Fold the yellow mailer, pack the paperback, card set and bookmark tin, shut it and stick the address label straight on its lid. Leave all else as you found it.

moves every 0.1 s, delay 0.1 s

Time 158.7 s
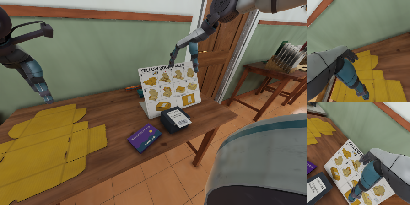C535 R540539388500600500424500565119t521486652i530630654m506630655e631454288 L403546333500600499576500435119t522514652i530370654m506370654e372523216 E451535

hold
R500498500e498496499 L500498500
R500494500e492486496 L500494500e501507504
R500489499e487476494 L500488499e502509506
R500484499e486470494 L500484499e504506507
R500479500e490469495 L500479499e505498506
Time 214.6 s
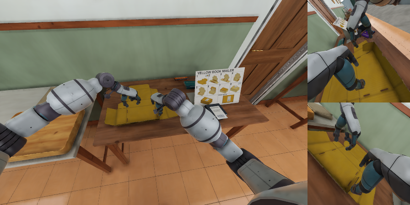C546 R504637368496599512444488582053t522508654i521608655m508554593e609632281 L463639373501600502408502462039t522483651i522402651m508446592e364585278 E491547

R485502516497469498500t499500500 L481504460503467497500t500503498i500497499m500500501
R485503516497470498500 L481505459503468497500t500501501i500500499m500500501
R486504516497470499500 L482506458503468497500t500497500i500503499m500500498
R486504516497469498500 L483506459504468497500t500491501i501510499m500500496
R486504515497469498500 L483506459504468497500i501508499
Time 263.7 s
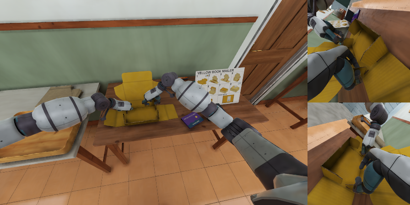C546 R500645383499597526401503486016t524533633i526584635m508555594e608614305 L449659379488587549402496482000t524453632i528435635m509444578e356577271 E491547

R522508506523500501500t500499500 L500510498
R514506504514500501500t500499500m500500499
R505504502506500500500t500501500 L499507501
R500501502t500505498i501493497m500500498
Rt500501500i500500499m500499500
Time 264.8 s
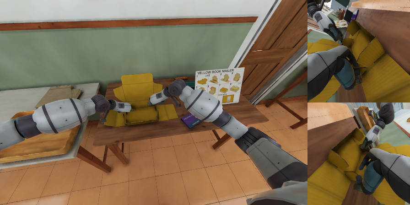C546 R506646385498589546401505487011t524536633i526580635m508554593e617616297 L449660378488586549402496482000t524453632i528435635m509444578e356577271 E491547

hold
R497509500503499501500 L499506501501500500500
R495518499508499501500t500502500i500499500 L499507500502500501500
R497529500517501500500 L499508499503500501500
R499531502524503499500t500505499i500496499m500500497 L499507500504500501500
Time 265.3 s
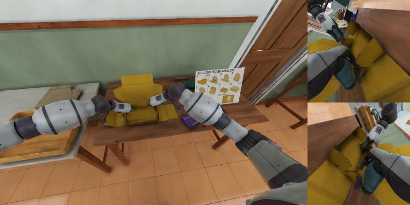C546 R505652386498583556401505488010t524537633i526580635m508554593e618619292 L449661378487585552402496482000t524453632i528435635m509444578e355578270 E491547

R500526500528504499500t500499500i500500501m500500499 L499508500504500501500
R499515499528504500500t500503499i500497499m500500499 L500507500503500501500
R499506498527502501500t500499501i500501501m500500502
R500503498524501502500
R500501499520500503500
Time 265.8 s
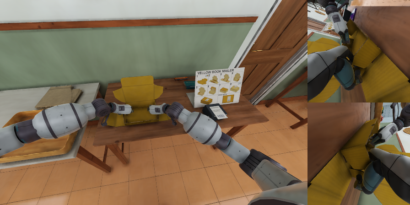C546 R505657387501551586400508496007t524538633i526579635m508554593e619631273 L449662378487582556402496482000t524453632i528435635m509444578e355581268 E491547

R500502499516500503500t500499500
R500501501512500502500
R499503502509500501500
R499504506507501500500
R500506509505501500500
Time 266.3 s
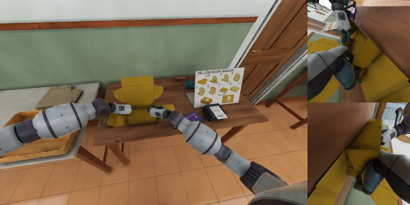C546 R505656388499536593400505498009t524537633i526579635m508554593e616637265 L449662378487582556402496482000t524453632i528435635m509444578e355581268 E491547

R499508512
R499509513
R499509512
R499509510i500498500
R500508507i500495500
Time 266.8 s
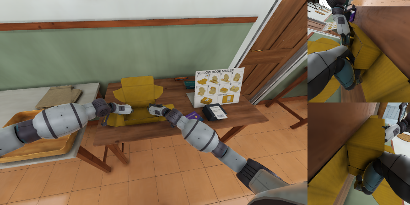C546 R504657393500537593400506498009t524537633i526579635m508554593e614636269 L449662378487582556402496482000t524453632i528435635m509444578e355581268 E491547

R500507504506500501500
Ri501495500
Ri501495500
Ri501495500
Ri500495500
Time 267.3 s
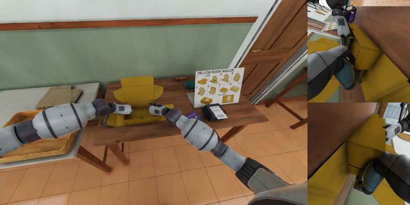C546 R504657393501536593400506498005t524537633i527571636m508554593e614636269 L449662378487582556402496482000t524453632i528435635m509444578e355581268 E491547

Ri500495500
Rt500503499i500498499
Rt501510497i502494496m500500497
Rt502517493i503488491m500499496
Rt502520490i503484489
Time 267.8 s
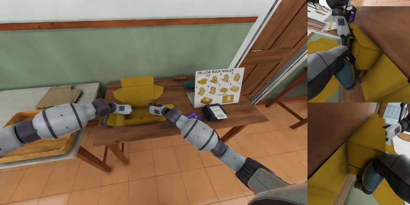C546 R504657393501536593400506498000t525543632i529565633m509554591e614636269 L449662378487582556402496482000t524453632i528435635m509444578e355581268 E491547

Rt502517491m500500496
Rt502519491i503483490
Rm500500496
Rm500500496
hold
